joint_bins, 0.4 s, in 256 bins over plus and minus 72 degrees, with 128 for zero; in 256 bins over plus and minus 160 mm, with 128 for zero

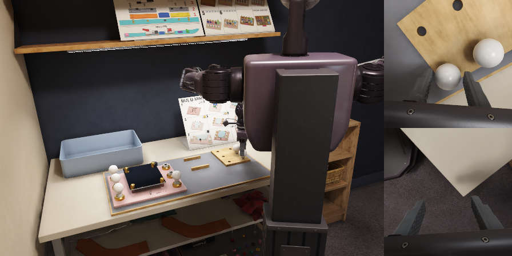R joints 102 46 -117 105 -71 4 66, 463 -219 921, 0 0 -100, 99 -14 0, 69. L joints 84 28 -107 85 -70 -4 48, 497 130 842, -1 1 -100, 99 -17 -1, 46. Torso joints 761. Base. Camera -868 169 1459, 93 14 -34, 14 -99 -4

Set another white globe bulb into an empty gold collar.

128 128 128 128 128 128 128 160 127 128 128 128 130 127 128 100 128 128 128 128
